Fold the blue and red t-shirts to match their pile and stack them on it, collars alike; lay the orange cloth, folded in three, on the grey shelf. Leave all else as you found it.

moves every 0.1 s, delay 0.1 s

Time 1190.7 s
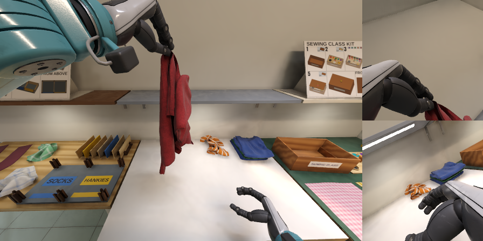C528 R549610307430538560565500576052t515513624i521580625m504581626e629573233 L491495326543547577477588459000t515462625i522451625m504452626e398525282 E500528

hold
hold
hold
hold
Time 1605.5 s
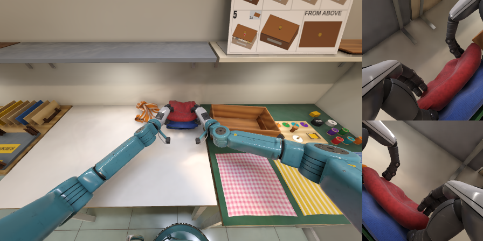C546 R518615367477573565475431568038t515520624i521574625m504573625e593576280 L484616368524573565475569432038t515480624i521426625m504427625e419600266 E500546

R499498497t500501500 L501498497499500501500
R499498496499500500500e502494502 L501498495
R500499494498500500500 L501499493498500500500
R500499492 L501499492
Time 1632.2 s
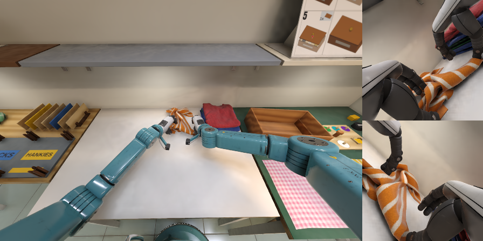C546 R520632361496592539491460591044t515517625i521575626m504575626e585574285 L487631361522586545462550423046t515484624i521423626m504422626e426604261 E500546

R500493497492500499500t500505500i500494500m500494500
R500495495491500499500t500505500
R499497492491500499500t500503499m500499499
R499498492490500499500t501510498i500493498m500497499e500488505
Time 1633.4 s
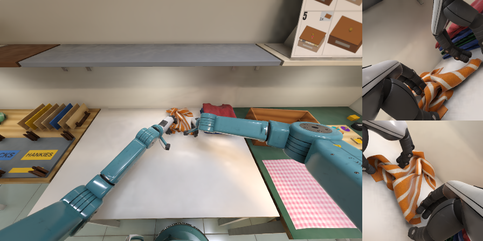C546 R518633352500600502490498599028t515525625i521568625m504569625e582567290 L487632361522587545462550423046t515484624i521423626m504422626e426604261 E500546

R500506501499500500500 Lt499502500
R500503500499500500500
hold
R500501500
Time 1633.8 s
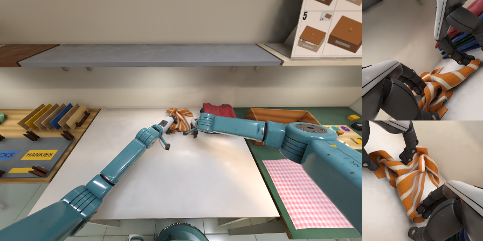C546 R518635353500600500490500599028t515525625i521568625m504569625e581568290 L487632361522587545462550423046t515484624i521423626m504422626e426604261 E500546

hold
hold
Ri500501500
hold
R500502500
hold
Ri501501500
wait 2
R500501499t500506499i500496500m500495500
Rt500506500
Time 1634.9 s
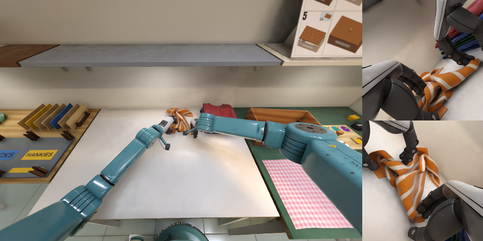C546 R518635353500600500490500599027t515526624i522568625m504568625e581568290 L487632361522587545462550422046t515484624i521423626m504422626e426604261 E500546

R500501498
Rt500503500i500496500m500495500
R501501498t500504500i500496500m500495500
R501501498t500504500i500496500
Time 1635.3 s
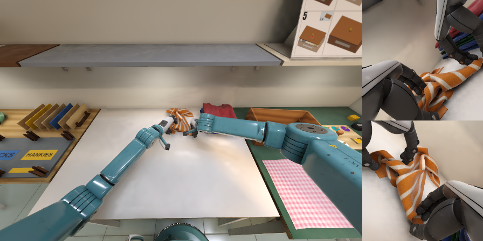C546 R518635352500600500490500599015t516532624i521563625m504561625e581568290 L487632361522587545462550422046t515484624i521423626m504422626e426604261 E500546

R500501498t500504500i500496500m500495500
R500501498t500504500i500496500m500495500
Rt499505500i500496500
Ri500496500m500495500
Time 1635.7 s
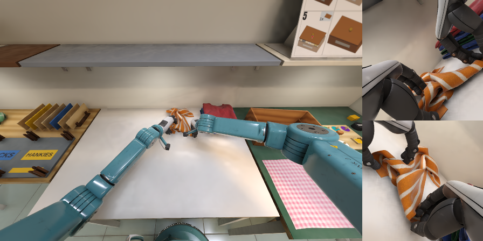C546 R518635351500600500490500599005t516537625i521558625m504556625e582568290 L487632361522587545462550422046t515484624i521423626m504422626e426604261 E500546

Rt500505500i500496500m500495500
Rt500505500i500496500m500495500
Rt500506500i500495500m500495500
Rt500506500i500495500m500495500
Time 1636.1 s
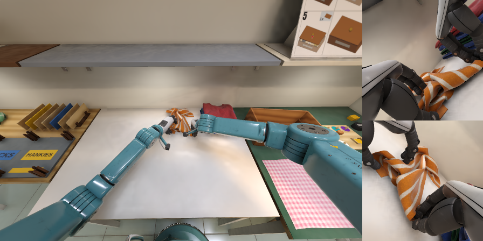C546 R518635351500600500490500599000t515541625i522554626m504551625e582568290 L487632361522587545462550422046t515484624i521423626m504422626e426604261 E500546

R500502500t500506500i500494500
Ri500494499
Rt501510497i499493498m500496499
Rt502522491i498486494m501493496
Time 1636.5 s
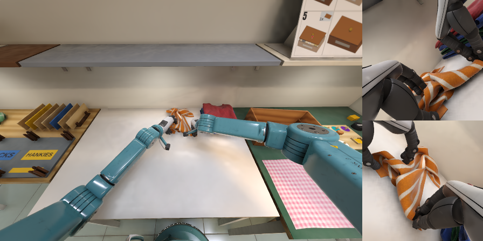C546 R518635351500600500490500599000t514542626i522551626m504548626e582568290 L487632361522587545462550423046t515484624i521423626m504422626e426604261 E500546

Rt504533485i497479490m501490494
R500501499t505534484i496478489m501489494
R500498499
R500496499
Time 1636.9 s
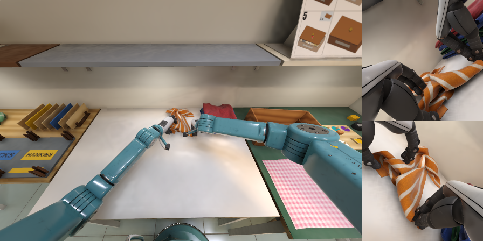C546 R518635351500600500490500599000t513548624i522550625m503546625e582568290 L487632361522587545462550422046t515484624i521423626m504422626e426604261 E500546

R499493500 Lt499502501
R499493500t505531484
R499494500
L500502501
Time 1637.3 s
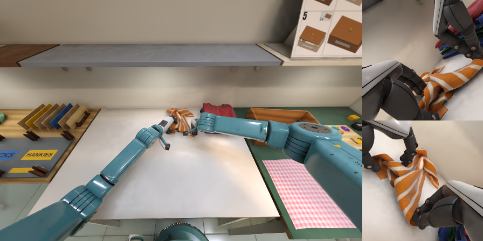C546 R518632350500600500490500599000t513548624i522549625m503546625e583567290 L487632361522587545462550422046t515483625i521423626m504422626e426604261 E500546

R500499500
Re500496502
Lt499503500
hold
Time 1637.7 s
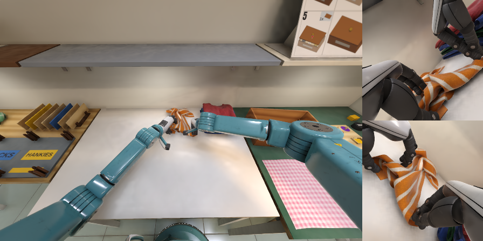C546 R518632350500600500490500599000t513548624i522549625m503546625e583566291 L487631361522587545461550422046t515483625i521423626m504422626e426604261 E500546

hold
Lt500503499
hold
hold
hold
hold
Lt499502500
hold
hold
Lt499502501
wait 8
Lt500502500
hold
hold
hold
R499499500t505529485m502491494
R499497500t504516492i498489494m501499497
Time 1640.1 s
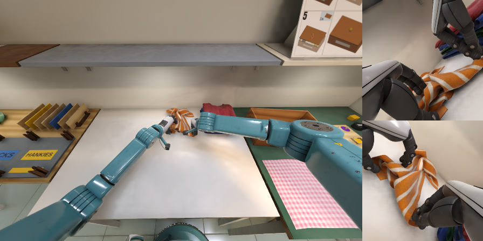C546 R518632350500600500490500599000t513548624i522549625m503546625e583566291 L487632361522587545461550422046t515484624i521423626m504422626e426604261 E500546

R497495500t502493499i499508500m500512500
R496496500t502478501i499517501m501521501
R494497500500499500500t501476502i498517501
R493498500500498500500t501479502i499513500m501514501
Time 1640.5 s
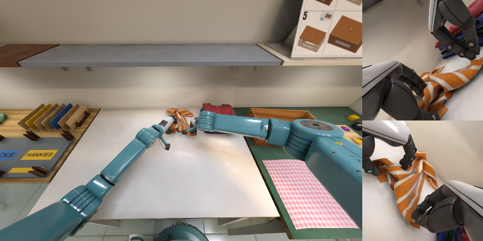C546 R517630350500600500490500599005t515540624i522559626m503560625e582565291 L487632361522587545461550422046t515484624i521423626m504422626e426604261 E500546

R493500499500497500500i499507499
R494502499500496500500
R495504499500497500500i499501500
R496505499500497500500
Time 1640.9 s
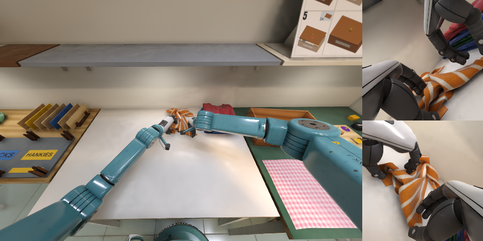C546 R514630350500600500485500599029t515525624i521569625m504569625e581565291 L487632361522587545461550422046t515484624i521423626m504422626e426604261 E500546

R498507499
R500508500
R500508500
R500507501
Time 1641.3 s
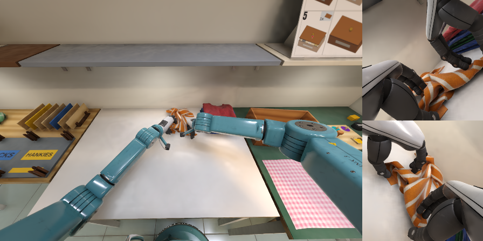C546 R513633349500600500483500599029t515525624i521569625m504569625e580567291 L487632361522587545461550422046t515484624i521423626m504422626e426604261 E500546

R500505501
R500504500
Lt499503500
hold
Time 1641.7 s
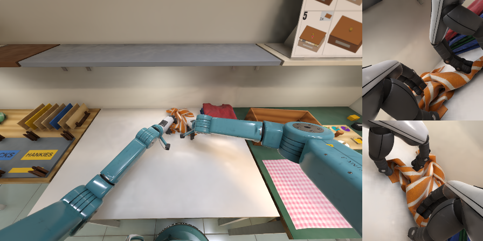C546 R513635350500600501483499599029t515525624i521568625m504569625e579568291 L487632361522587545461550422046t515484624i521423626m504422626e426604261 E500546

hold
Rt500506500i500495500m500495500
hold
R500502501i500495500m500495500
Rt500505500i500495500m500495500
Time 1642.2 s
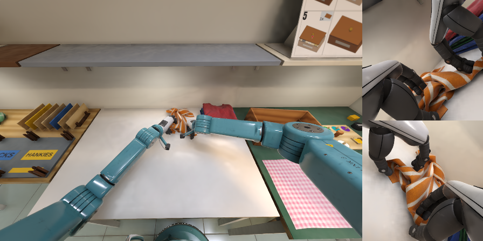C546 R513635350500600501483499599019t515530625i521564625m504564625e579568291 L487632361522587545462550422046t515484624i521423626m504422626e426604261 E500546

Rt500504500i500495500m500495500
Rt500504500i500495500m500495500
Rt500505500i500494500m500495500
Rt499505500i500494500m500495500
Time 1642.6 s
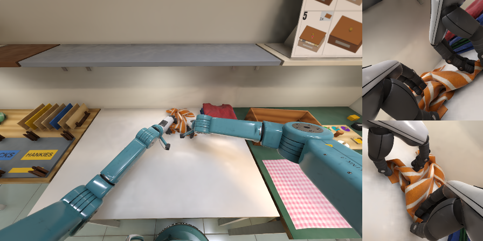C546 R513635350500600501483499599010t516534625i521559626m504559625e579568291 L487632361522587545462550422046t515484624i521423626m504422626e426604261 E500546

Rt499505500i500494500m500495500
R501502499t499506500i500493500m500495500
Rt500506499i500493499m500495500
Rt500508499i500492498m500494500
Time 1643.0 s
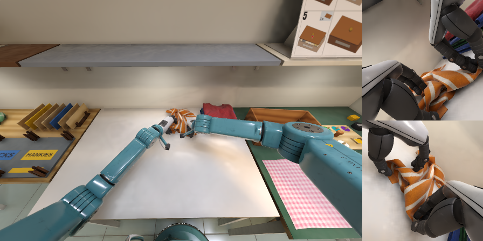C546 R513635350500600501483499599003t515537626i521554627m504554626e579568291 L487632361522587545462550422046t515484624i521423626m504422626e426604261 E500546

Rt500506499i500496499m500494500
Rt500506498m500493499
Rt501517494i499490496m500495497
Rt502529489i498481492m501492495
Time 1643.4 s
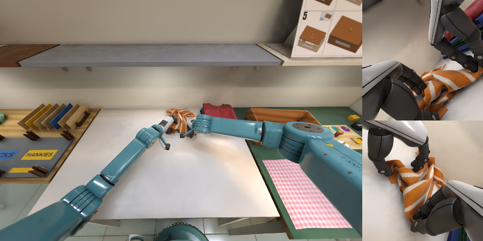C546 R513635350500600501483499599000t515536626i521552626m504550626e579568291 L487632361522587545462550423046t515484624i521423626m504422626e426604261 E500546

Rt504538482i497475488m501490493
hold
hold
R501503500
R500503501
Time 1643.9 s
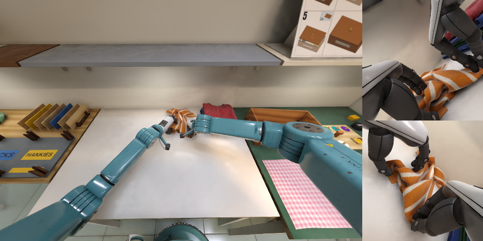C546 R513635350500600501483499599000t516537626i522550626m503550625e579568291 L487632361522587545462550422046t515484624i521423626m504422626e426604261 E500546

Lt500502501
R501502501
R501502501
hold
hold
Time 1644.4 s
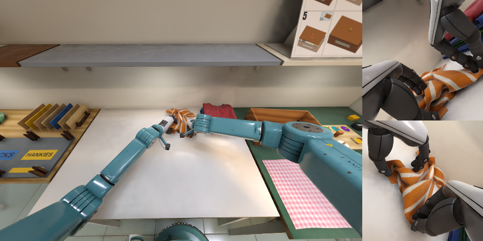C546 R513635350500600500483500599000t516537626i522550626m503550625e579568291 L487632361522587545461550423046t515483625i521423626m504422626e426604261 E500546

R501502501 Lt500503500
hold
hold
Lt500503499
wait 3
R501499499
R501495498501500500500
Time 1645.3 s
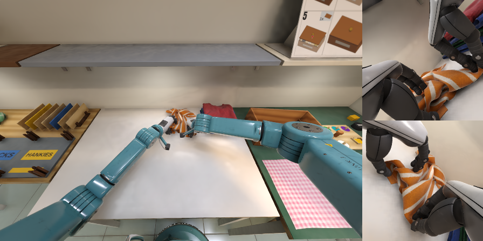C546 R513634350500600500483500599000t516537626i522550626m503550625e579567291 L487632361522587545461550423046t515484624i521423626m504422626e426604261 E500546

R501489497502500500500
R500485495503500501500t504536483
R501484494504500501500
R502484494504500501500e510492500 Lt499502501
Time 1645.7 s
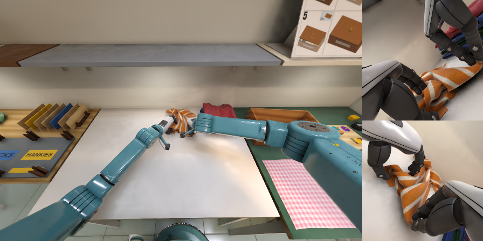C546 R513629348499600505483495598000t515538625i522550626m504548624e583566290 L487632361522587545461550423046t515484624i521423626m504422626e426604261 E500546

R501484494504499501500
R502484494503498500500
R502484493504498501500
R503485493504499501500
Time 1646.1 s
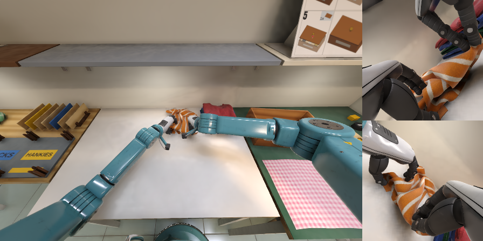C546 R514622346498599511481489598000t515538625i522551626m504548624e587563290 L487631361522587545461550423046t515484625i521423626m504422626e426604261 E500546

R502486492504499501500
R502485493504498501500
R502486492504498501500
R502486492504499501500
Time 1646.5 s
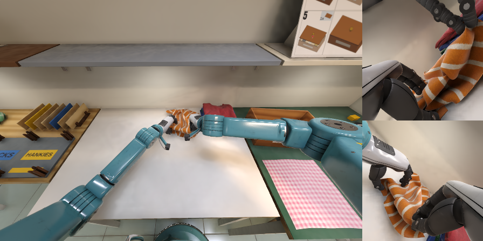C546 R515615342496598517479482596000t515538625i522551626m504548624e592562288 L487631361522587545461550422046t515484625i521423626m504422626e426604261 E500546

R502486491504499501500
R503486492504498500500 Lt500502500
R502489493503498500500e507494498
R501493496502499501500e504495499
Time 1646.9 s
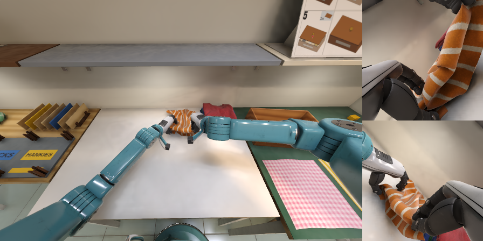C546 R516609339495597523477477594000t515538625i522551626m504548624e595560287 L487631361522587545461550422046t515484624i521423626m504422626e426604261 E500546

R500497498
R500500499500500500500
R500500500
hold
hold
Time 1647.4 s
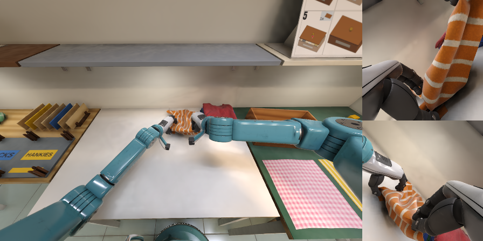C546 R516609339494597524477476594000t515538625i522551626m504548624e596559287 L487632361522587545461550422046t515484624i521423626m504422626e426604261 E500546

hold
R501500500 L499495499t500503500i500499500
R501498499501500500500 L498488497
R501493497503500501500 L495480493t500501500e488498498
R501488496504500501500 L491477489502500501500t500499500
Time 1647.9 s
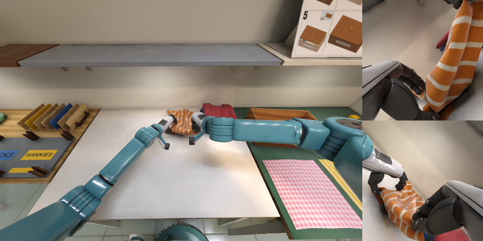C546 R516608338494597525477475594000t515538625i522551626m504548624e596559286 L487628360522587545462550422049t515486624i521422626m504422626e423604261 E500546

R501481495505499501500 L487478487504500504500
R502475494506498502500 L484481486505500505500
R502473494507498502500 L483483485505500505500t500499500
R501472494506498502500e508489498 L482485485504499504500
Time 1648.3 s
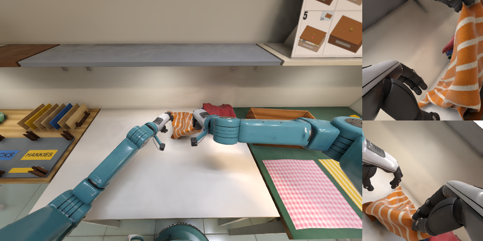C546 R517599336491594532476466591000t514539625i522550626m504548624e600557285 L480619354517585550459552425048t515485624i521422626m504422626e416605256 E500546

R500473494505498501500e507488499 L482487485501496500500
R501477495505498501500e506490498 L483489485498493496500
R501482497504498501500 L487492487497491493500
R500487498503499501500 L490495491497489492500
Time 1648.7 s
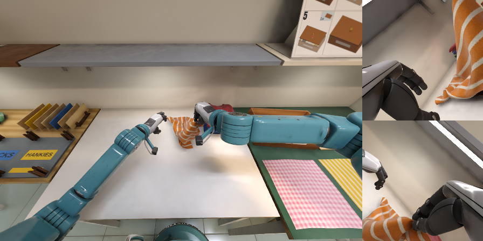C546 R517588334488591540474459587000t513540625i522550626m504548624e602553284 L473614348515584552465553423047t515485624i521422626m504422626e413606249 E500546

R500491499502499501500 L492497493497488492500
R500492499 L494497494497489491500
R500493499501500500500 L495497495497489491500
R500495499501500500500 L495497496496489492500
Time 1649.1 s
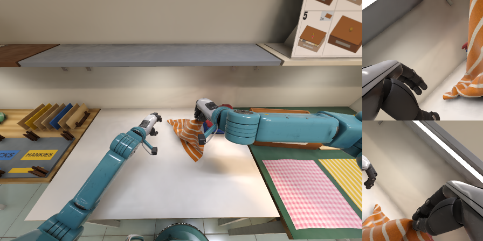C546 R517584334487590542473456586000t513540625i522550626m504548624e603552284 L470612345518584550486553416047t515485624i521422626m504422626e420610243 E500546

R500496499501499500500 L495499496496489492500
R500495499501499501500 L496498496497489491500e510504495
R500495499 L496499496497489491500e504502498
R500496499501500500500 L496498497497489491500e502500500
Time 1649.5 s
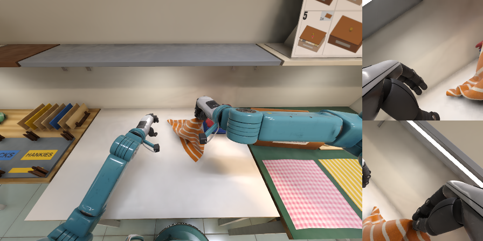C546 R517582333486589543473455585000t513540625i522550626m504548624e604551283 L468611343521585549506549413047t515485624i521422626m504422626e424612241 E500546

R500496499 L497498497496489491500e501500501
R500496499501499500500 L497499496496490491500e500499502
R500496499 L496499497497490491500e500500501
R500495500 L496499497497490491500e499499502
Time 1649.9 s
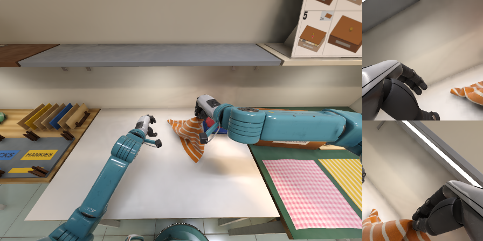C546 R517580333486589544472453584000t513540625i522550626m504548624e604550283 L466610341525584548527542413047t515485624i521422626m504422626e425612241 E500546

R500495500501500500500 L497499497496490490500e500499503
R500496499 L496498496496490490500
R500496499501500501500 L496498496497490490500e504501500
R500495499 L496499496497490490500e498499503
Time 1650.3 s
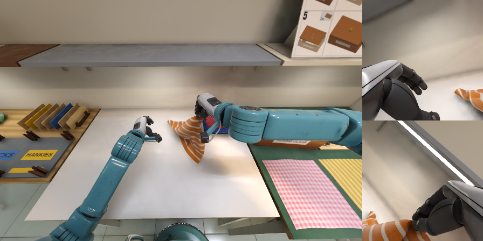C546 R517578333485588545472452583000t513540625i522550626m504548624e604550283 L465610340530582548545532417047t515485624i521422626m504422626e426612241 E500546

R500495499501499500500 L496499497497491490500e495498505
R500495499501499500500 L496498496497491490500e496498504
R501494499 L496497495497492489500e501500500
R500492499501500501500 L495497495497492489500e504501497
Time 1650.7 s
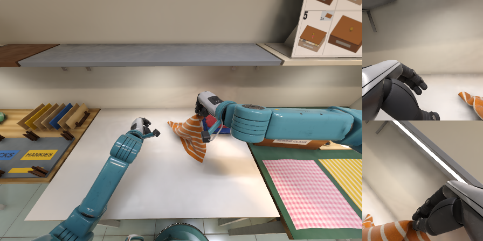C546 R517576332484587546472451583000t513540625i522550626m504548624e605549283 L463609338536579549560520423047t515485624i521422626m504422626e425612242 E500546

R500490499502499501500 L494497494497493488500e500501496
R500489498503499501500 L494497493498494487500e498501494
R500486497503499501500 L492495492499497487500
R500482497503499501500 L491493490501500487500
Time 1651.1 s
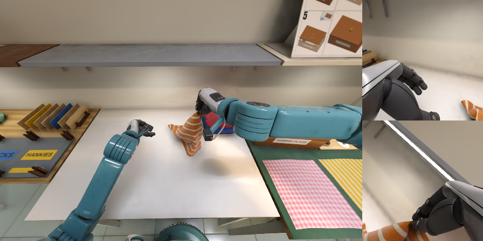C546 R517571332482586549472448581000t513540625i522550626m504548624e606547282 L461607335546574550570505429047t515485624i521422626m504422626e424612239 E500546

R500480497504499501500 L490492490503503487500
R501479497504499501500e503489498 L491492491505505488500
R501480497504499501500e504488498 L493492492507506489500
R500480497504499502500 L494492492508507490500
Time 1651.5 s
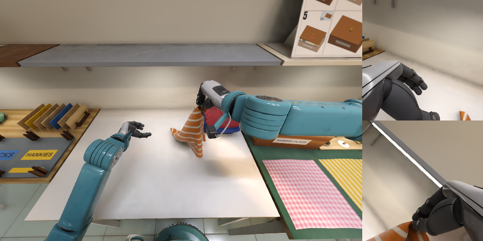C546 R517562331480582553471443577000t513540625i522550626m504548624e607543282 L458603332561561551566496425047t515485624i521422626m504422626e417612230 E500546

R500481497503499502500 L494492493508507491500
R500481497503499501500 L494491494509508491500
R500482497504499501500 L495492494509508491500
R500483498504499501500 L495493494508507492500
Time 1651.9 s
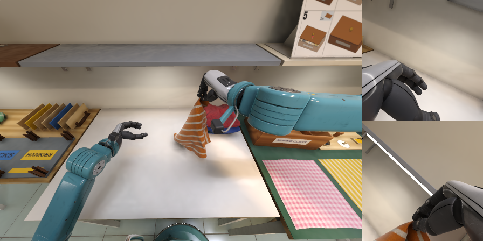C546 R517554329478579557471439574000t513540625i522550626m504548624e608540281 L456599328574545549557497418047t515485624i521422626m504422626e408609222 E500546

R500487499 L496494496507506493500
R500491499501500501500 L497496498505505495500
R500495499501500501500
hold
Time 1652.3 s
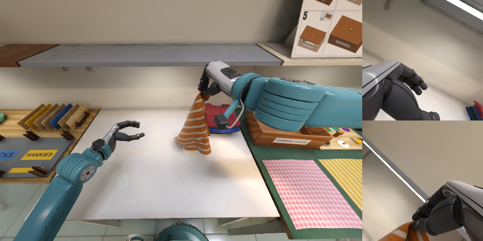C546 R517549329476577559472436572000t513540625i522550626m504548624e608539281 L455596327582534546550500413047t515485624i521422626m504422626e402606219 E500546

L500500499
hold
hold
hold
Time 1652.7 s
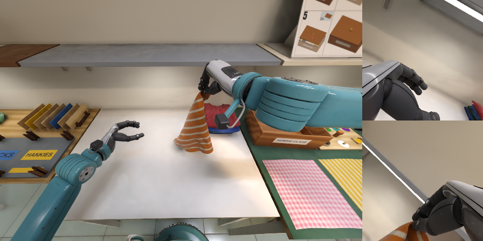C546 R517549329476577560472436571000t513540625i522550626m504548624e608539281 L455596327582534546549500413047t515485624i521422626m504422626e402606219 E500546

hold
hold
hold
hold
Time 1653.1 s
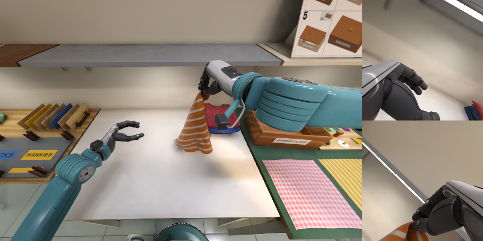C546 R517549329476577560472436571000t513540625i522550626m504548624e608539281 L455596327582534546550500413047t515485624i521422626m504422626e402606219 E500546

hold
hold
hold
hold
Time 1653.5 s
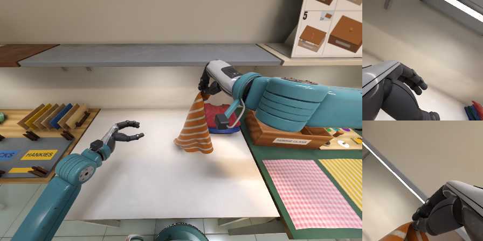C546 R517549329476577560472436571000t513540625i522550626m504548624e608539281 L455596327582534546550500413047t515485624i521422626m504422626e402606219 E500546

hold
hold
hold
hold
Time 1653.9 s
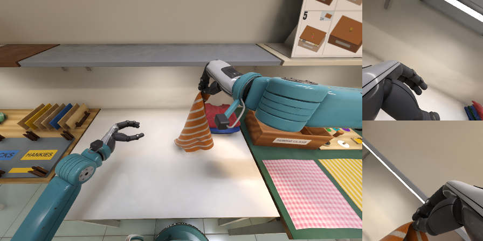C546 R517549329476577560472436571000t513540625i522550626m504548624e608539281 L455596327582534546550500413047t515485624i521422626m504422626e402606219 E500546

hold
hold
hold
hold
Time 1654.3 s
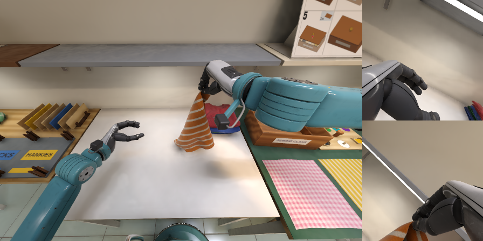C546 R517549329476577560472436571000t513540625i522550626m504548624e608539281 L455596327582534546550500413047t515485624i521422626m504422626e402606219 E500546

hold
hold
hold
hold
